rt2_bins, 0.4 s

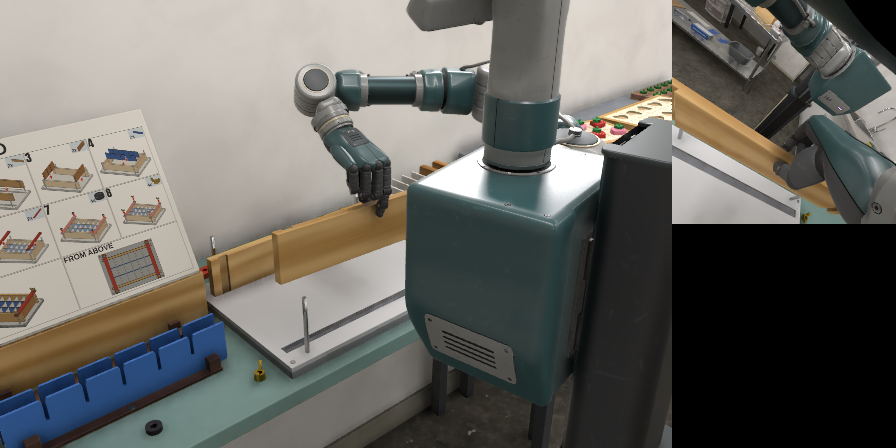R 387 -187 190, -17 5 -98, -97 18 17, 2, tips 15 35 124, 16 59 125, 7 45 63, -10 42 56, -22 42 51. Base. Camera -253 630 660, 60 -67 -43, -76 -65 -3

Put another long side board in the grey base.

0 128 126 69 129 128 129 255 128 128 128 128 128 128 128 128 128 128 128 128 128 128 128 128 128 128
